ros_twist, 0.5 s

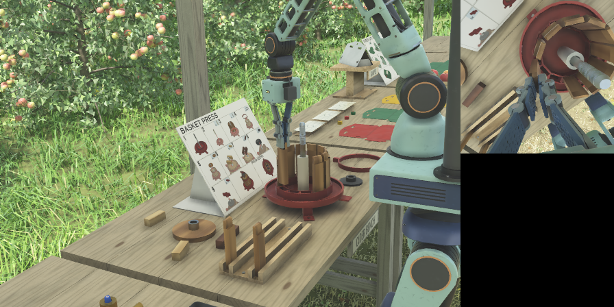R 433 -77 1019, 0 1 -100, -45 -89 -1, 7. Base. Camera -276 1368 1509, 50 -81 -31, -86 -51 -6

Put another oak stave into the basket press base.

twist: {linear: {x: 0.007, y: -0.018, z: -0.019}, angular: {x: 0.00, y: 0.00, z: -0.11}}
gripper: {position: 0.000}
cmd_vel: {linear: {x: 0.000, y: 0.000}, angular: {z: 0.000}}
